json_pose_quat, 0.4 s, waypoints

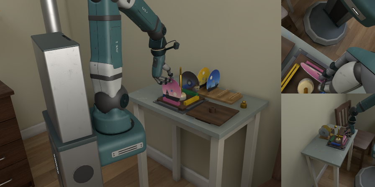R 402 175 135, 68 10 -73, -73 -3 -68, 4, tips 14 33 126, 23 49 125, 6 55 125. Base. Camera -214 -798 565, 40 83 -39, 89 -46 -6
{"arm": {"position": [0.402, 0.175, 0.135], "rotation": [0.288, -0.680, 0.633, -0.230], "gripper": 0.004, "thumb": [0.014, 0.033, 0.126], "index": [0.023, 0.049, 0.125], "middle": [0.006, 0.055, 0.125]}, "base": [0.000, 0.000, 0.000]}

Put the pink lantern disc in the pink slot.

{"arm": {"position": [0.403, 0.174, 0.131], "rotation": [0.290, -0.678, 0.634, -0.231], "gripper": 0.000, "thumb": [0.015, 0.036, 0.125], "index": [0.023, 0.050, 0.125], "middle": [0.006, 0.054, 0.125]}}
